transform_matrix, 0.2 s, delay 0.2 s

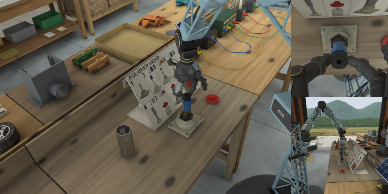R 423 -343 186, 0 0 -100, -83 -56 0, 31, tips 0 -28 176, 30 95 177, 0 25 177, -30 94 176. Base. Camera 698 495 927, -8 -76 -64, -98 18 -9
matrix: 0.557 -0.830 0.000 0.423 -0.830 -0.557 -0.001 -0.343 0.001 0.000 -1.000 0.186; gripper: 0.031; thumb: 0.000 -0.028 0.176; index: 0.030 0.095 0.177; middle: 0.000 0.025 0.177; ring: -0.030 0.094 0.176
base: 0.000 0.000 0.000

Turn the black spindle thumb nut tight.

matrix: -0.056 -0.998 -0.003 0.420 -0.998 0.056 -0.002 -0.344 0.003 0.003 -1.000 0.186; gripper: 0.016; thumb: 0.000 -0.004 0.167; middle: 0.000 -0.008 0.163
